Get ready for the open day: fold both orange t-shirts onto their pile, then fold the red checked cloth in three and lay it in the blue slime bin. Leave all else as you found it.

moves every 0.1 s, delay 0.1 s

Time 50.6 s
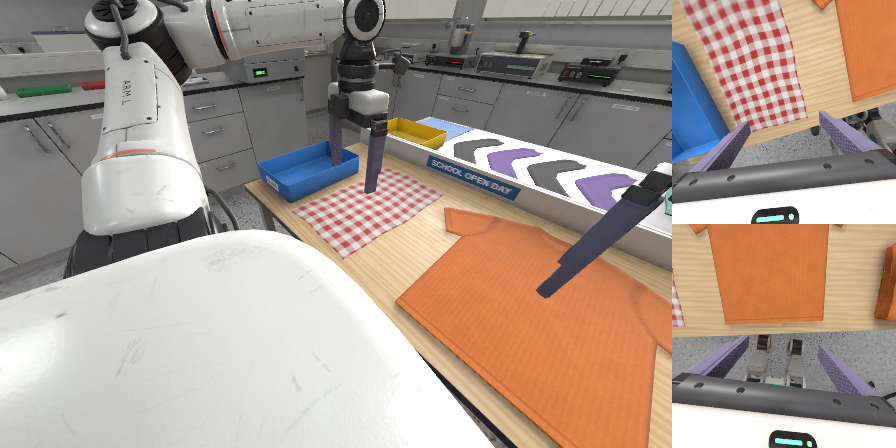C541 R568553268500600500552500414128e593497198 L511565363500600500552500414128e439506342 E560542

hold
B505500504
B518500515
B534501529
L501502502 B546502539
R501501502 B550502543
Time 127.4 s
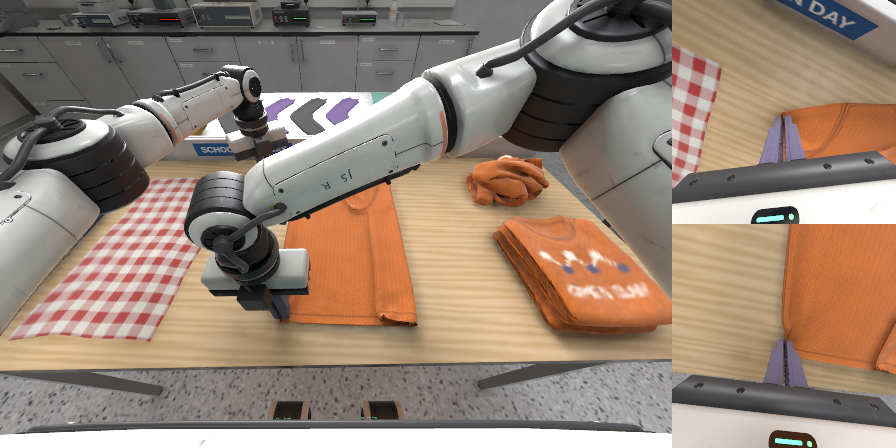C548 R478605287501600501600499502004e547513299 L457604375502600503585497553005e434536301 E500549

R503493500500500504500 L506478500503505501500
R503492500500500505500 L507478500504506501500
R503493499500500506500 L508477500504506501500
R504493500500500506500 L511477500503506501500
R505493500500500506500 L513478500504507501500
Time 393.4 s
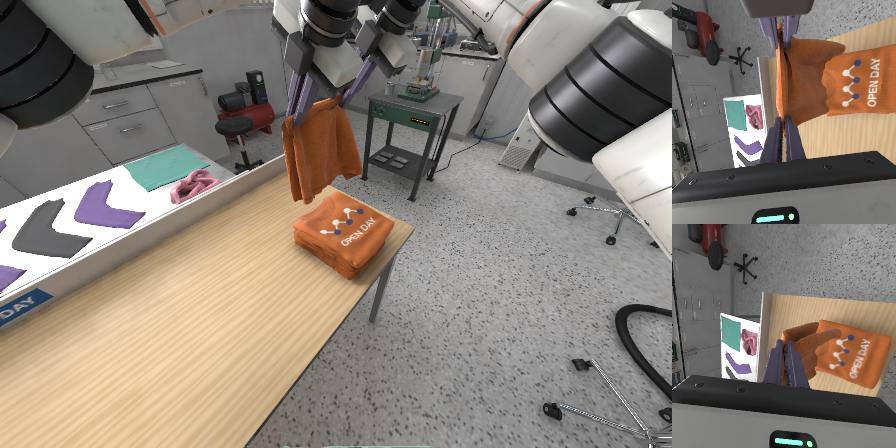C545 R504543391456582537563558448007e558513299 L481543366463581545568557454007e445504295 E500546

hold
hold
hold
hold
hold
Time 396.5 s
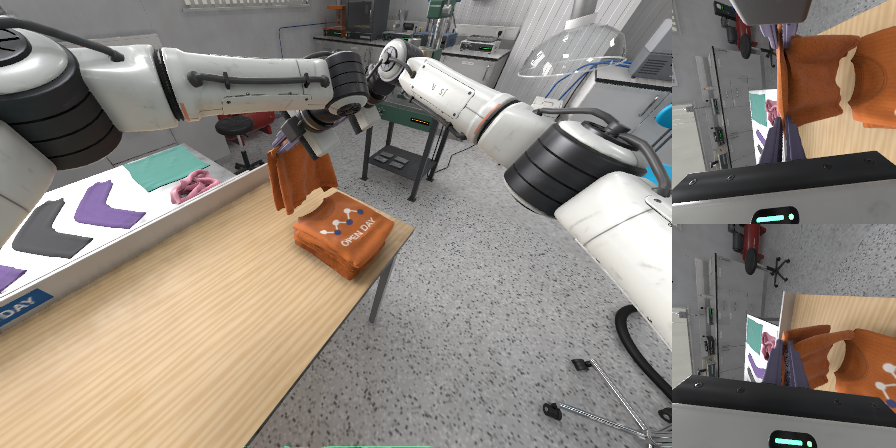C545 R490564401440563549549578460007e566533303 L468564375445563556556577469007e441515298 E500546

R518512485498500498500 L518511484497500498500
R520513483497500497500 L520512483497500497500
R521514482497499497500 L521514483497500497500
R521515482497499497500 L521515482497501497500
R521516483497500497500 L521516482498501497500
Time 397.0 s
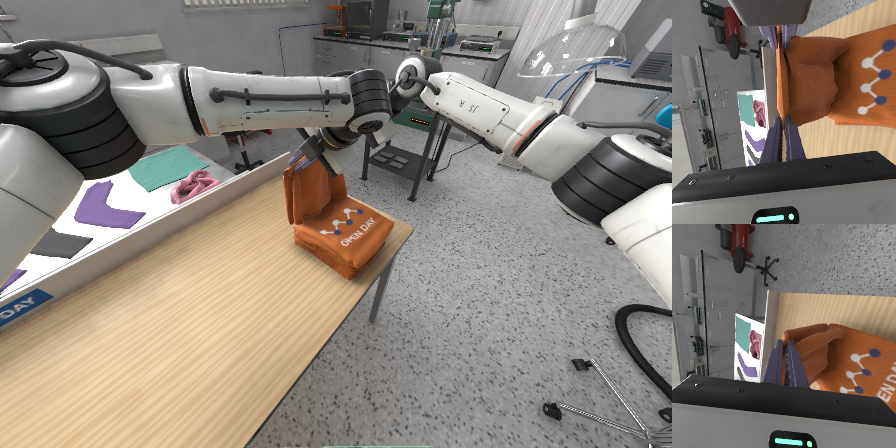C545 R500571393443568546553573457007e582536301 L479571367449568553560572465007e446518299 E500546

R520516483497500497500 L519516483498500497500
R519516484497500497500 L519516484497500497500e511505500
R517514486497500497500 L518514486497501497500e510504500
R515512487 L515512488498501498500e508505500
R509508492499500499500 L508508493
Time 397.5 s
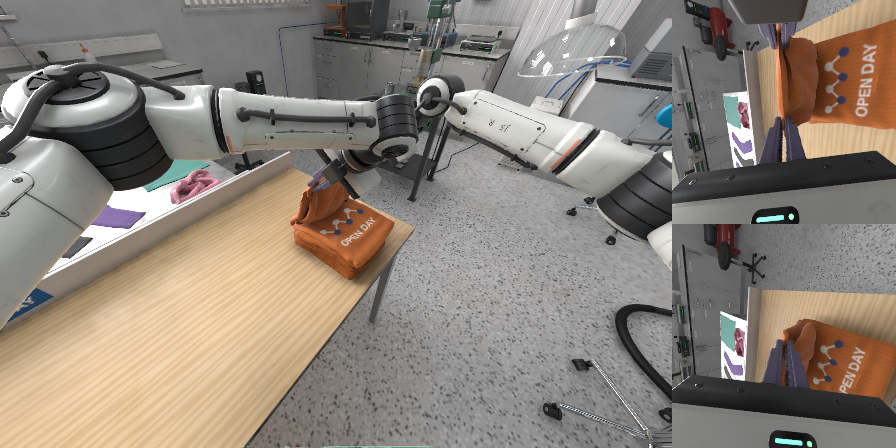C545 R511579384447573543557568454007e594538297 L490579358453573550563567461007e450522300 E500546

hold
L500500500
hold
hold
hold
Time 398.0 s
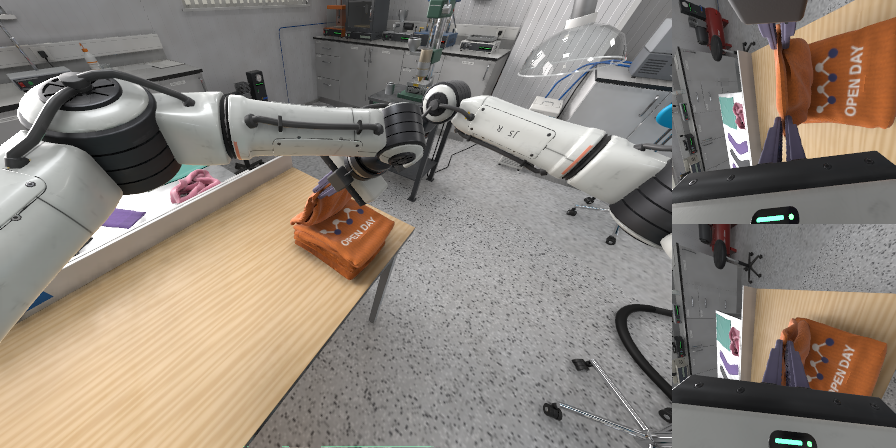C545 R513581382448574542558567453007e596539296 L492581356454574550564566461007e452523300 E500546

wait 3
L501500499
R503501498499500499500 L503501497
R506502495 L506502495499500499500
R508503493499500499500 L508503494
R509504493499499499500 L509504493499500499500
R510505493499499499500 L509505492499500498500
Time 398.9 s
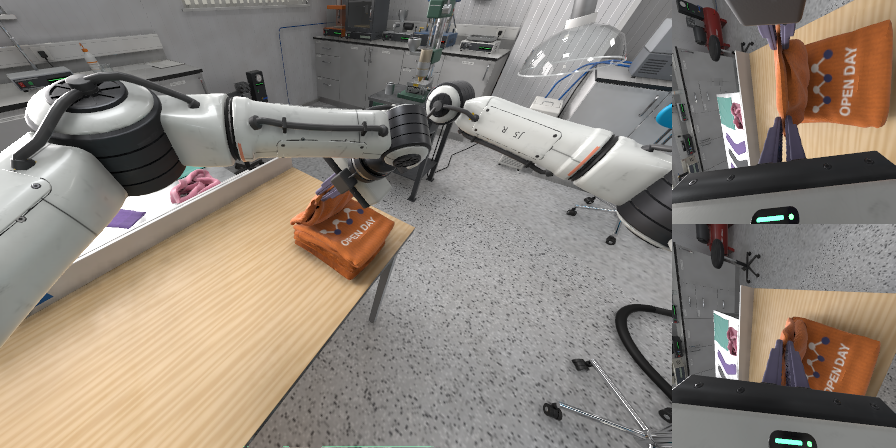C545 R515582380449575541558566453007e598538295 L494582354455574549564565460007e453523300 E500546

R511505492499500498500 L510506491499501498500
R511507491498500498500 L511507490499501498500
R512508491498500498500 L512508490
R512511490 L512510490498500499500
R513512490499500499500 L512512490
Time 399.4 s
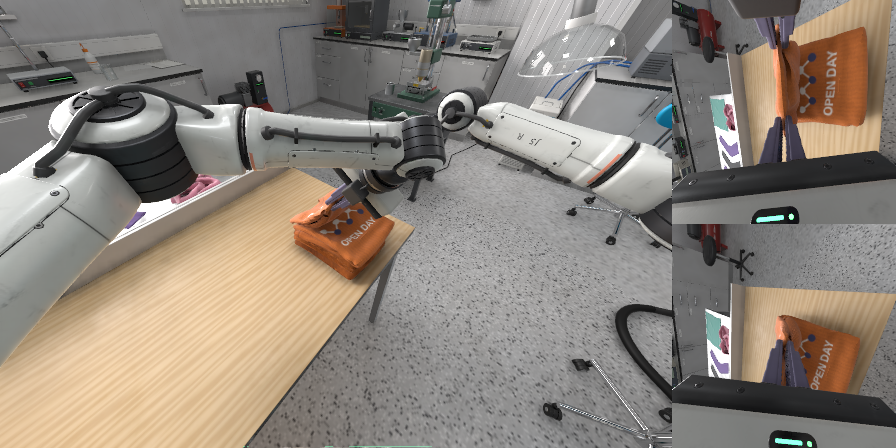C545 R521585376451578539561563452007e603539292 L500586349458576549566563459007e456525300 E500546

R513514489499500499500 L513514489499500498500
R513515489499500499500 L512515490
R512516490498500499500 L512516490499501499500
R511516491498500498500 L512516490499501499500
R511516491 L511516491499500498500
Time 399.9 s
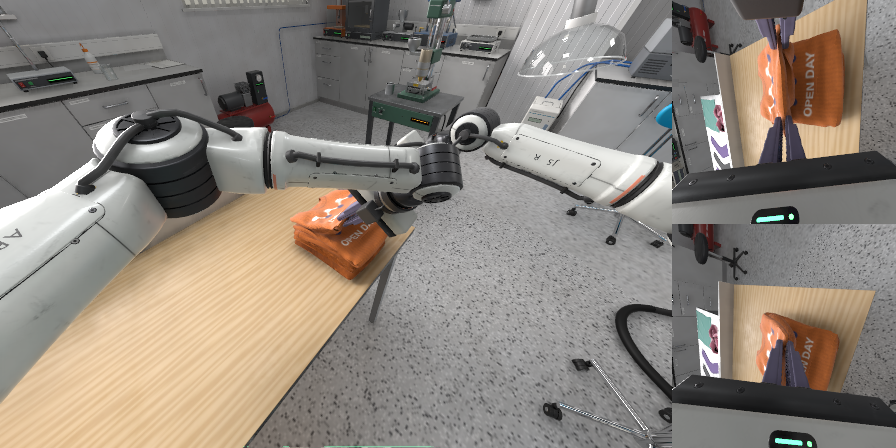C545 R528593370452579538562561450007e610542288 L507593344459578547567560457007e461530299 E500546

R510516492499500499500 L510516492e508505498
R509515493499500499500 L509515493499500499500
R508514493 L509514493499501499500
R508514494499500499500 L507513494499501499500
R507512494499500499500 L506512494499500499500
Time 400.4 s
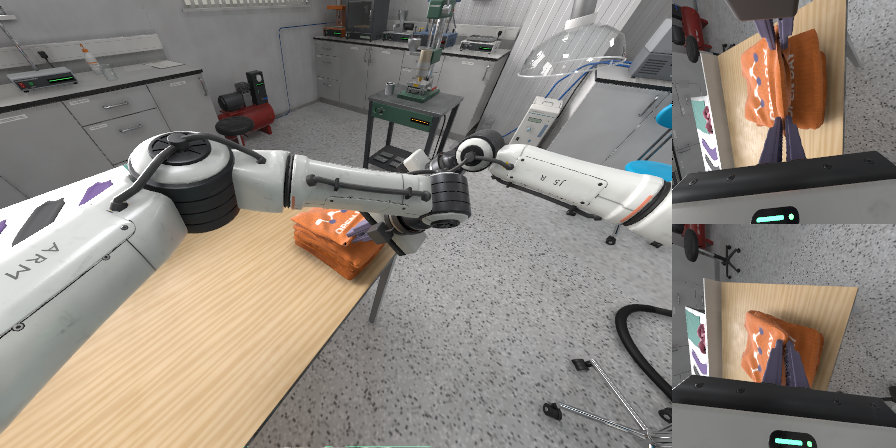C545 R534602366454581537563559450007e614545284 L513602339461580546568558456007e466534298 E500546

R506511495499500499500 L506511495499500499500
R505510496 L506510496499500499500
R504505498 L503506497
R501501499500500499500
hold
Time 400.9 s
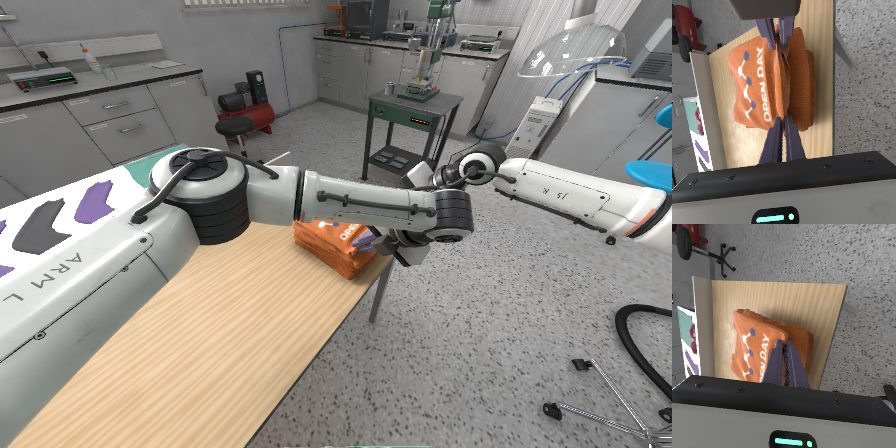C545 R537608364455582536564558449007e616547282 L516608337462581545569557455007e468538297 E500546

hold
hold
hold
R500500500500500500516 L500500500500500500516
hold
R501500500
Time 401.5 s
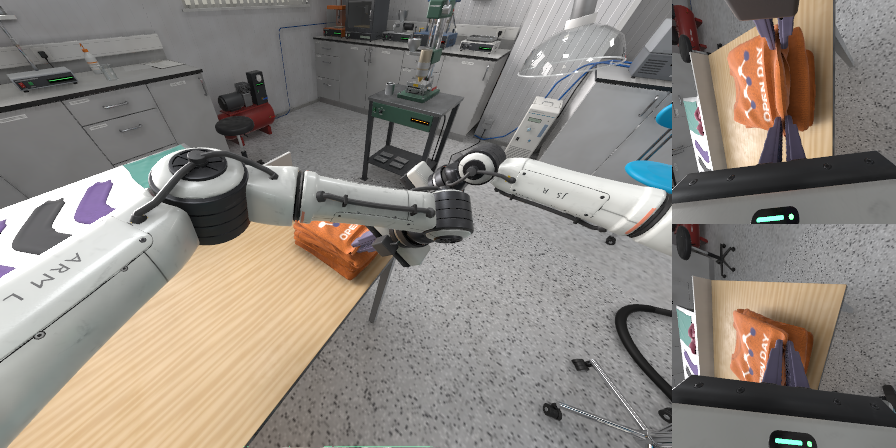C545 R537608363455582536564557449007e616547282 L515608337462581545569557455009e468538297 E500546

hold
hold
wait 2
R503500498499500499500 L503500498499500499500
R506500495498500498500 L506500495498501498500
R507501493498500498500 L507500494498501497500
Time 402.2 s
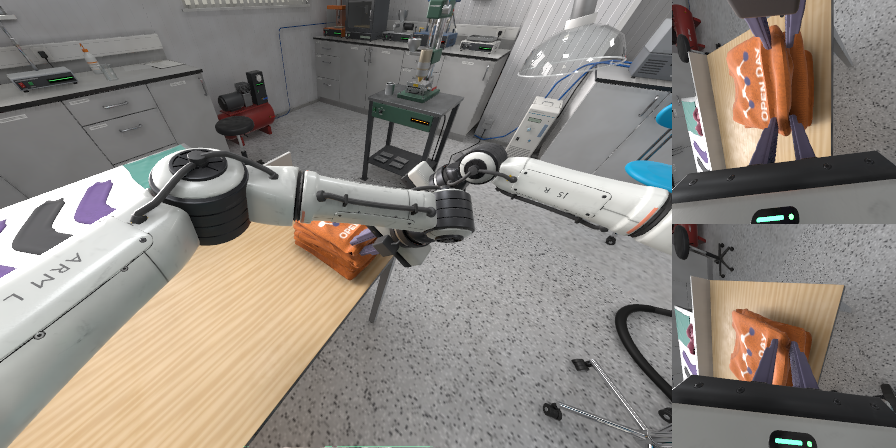C545 R538608363456583535565556448023e616546282 L516608336463582544569556455023e468538297 E500546

R507501493498500498500 L507500494498501497500
R507501494498500497500 L507500494497500498500
R508501494497500497500 L507501494497500498500
R508501494497500497500 L508501494498501497500
R507501494498500497500 L508501493498501497500
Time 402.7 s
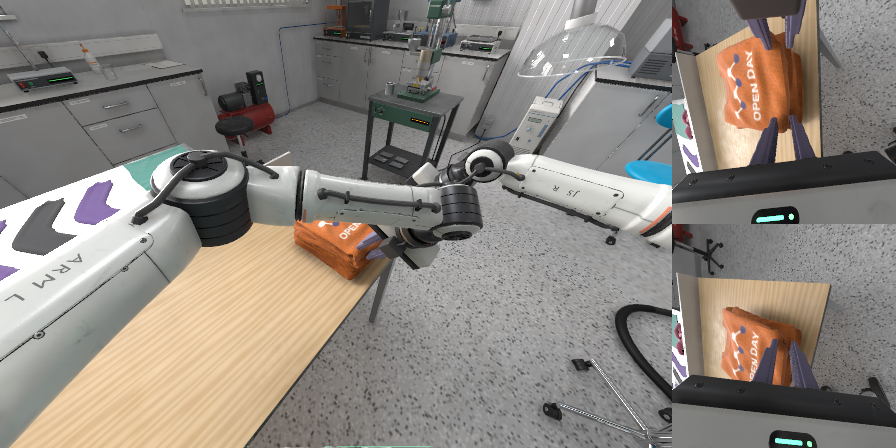C545 R542608359461586531567550446023e617545281 L520608333468585541571550451023e468538297 E500546

R507500494498500497500 L507500494497500497500
R507499494497500497500 L507499495497500496500
R506497495497500497500 L506497495497501496500
R505495496497500496500 L505495495497501497500
R504493496496500496500 L504492497498501497500
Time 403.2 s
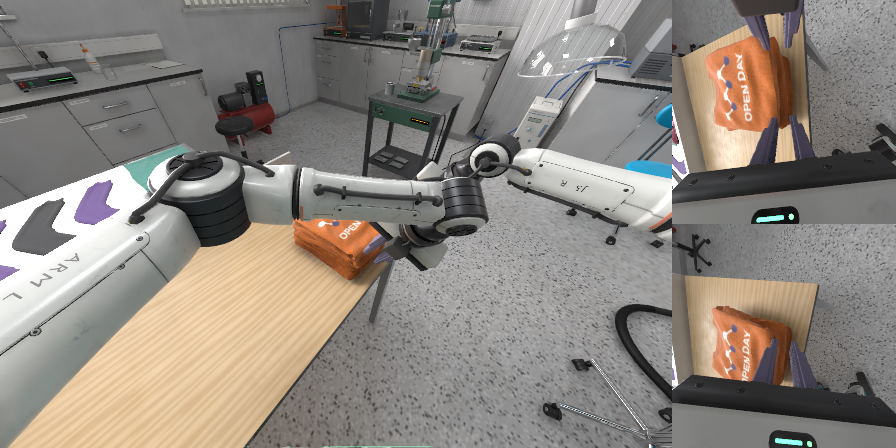C545 R546607356466590527570544444023e618543281 L524607330474589537574543448023e467539297 E500546

R503491497496500496500 L503490498497501496500
R502489498497500496500 L502489498497500496500
R501487499497500496500 L502488499497500496500
R500486500497500497500 L500486500497501497500
R499485501497500497500e493488507 L499485500497501497500
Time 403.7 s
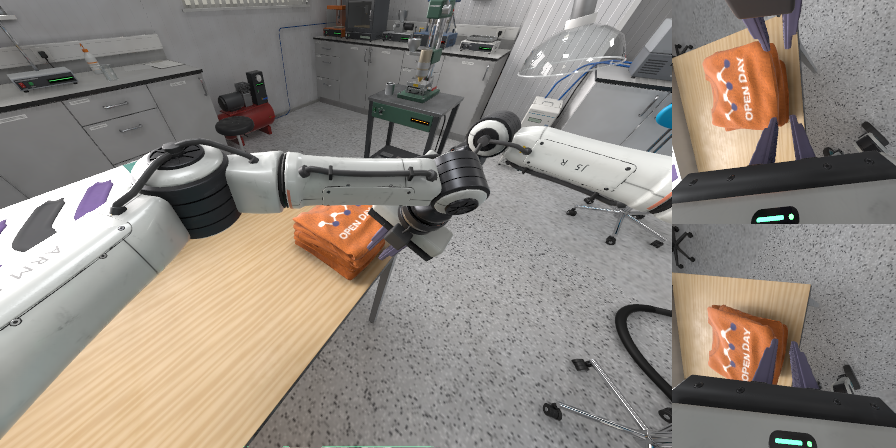C545 R547601355473594522573535441023e615539284 L526601329481593532576534445023e464537299 E500546

R499484501497500497500 L499484501497500497500
R498483502498500497500 L498484502497500497500e493491502
R498484502498500496500e489490508 L498484502497501497500e491491502
R497485502498500496500 L497486502498501497500e491492501
R498491502498500498500e493497505 L498491502
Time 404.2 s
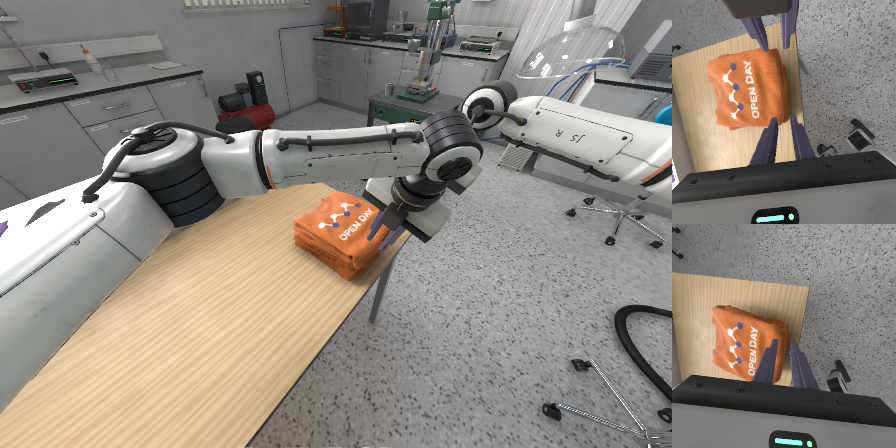C545 R546593356479596517575527440023e611532288 L525593329487595527577527442023e460532300 E500546

L500495501e498496500
Le500502500
hold
hold
hold
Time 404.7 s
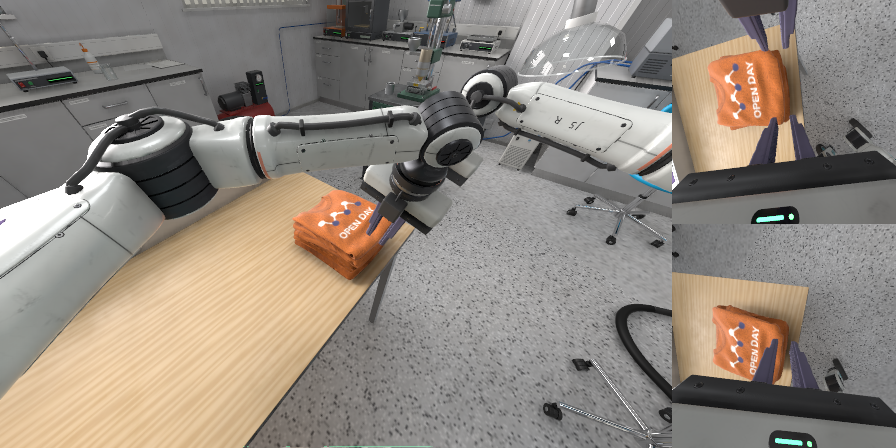C545 R546590356480597516575526440023e609532289 L524590330488596527577526442023e458531300 E500546

B498500500
B494500500
R500500499 B487500500
B479500500
B472500500
B465500500
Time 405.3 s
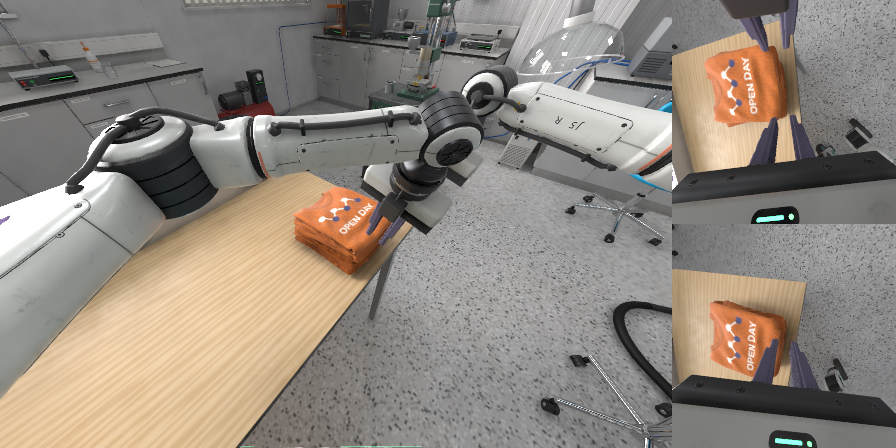C545 R546591356480597516575526440023e609532289 L524590330488596527577526442023e458531299 E500546

B459500500
B454500500
B449500500
B444500500
B440500499
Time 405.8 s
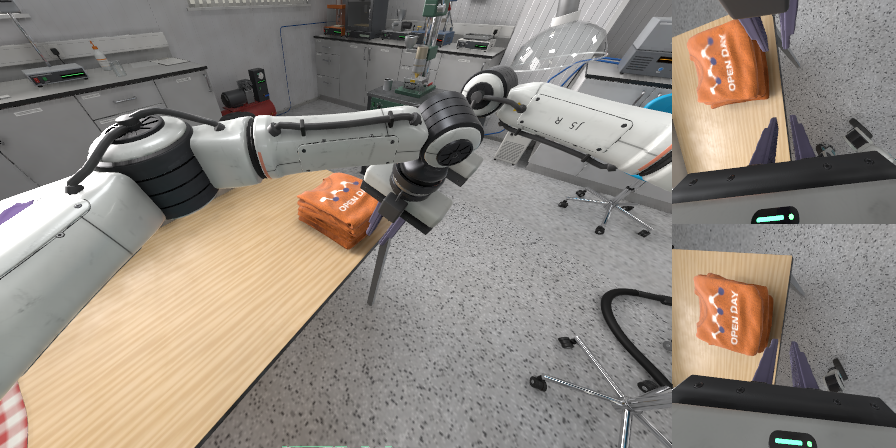C545 R546590356480597516575526440023e609532289 L524590330488596527577526442023e458531299 E500546

B437500499
B434500500
B432500500
B431500500
B430500499
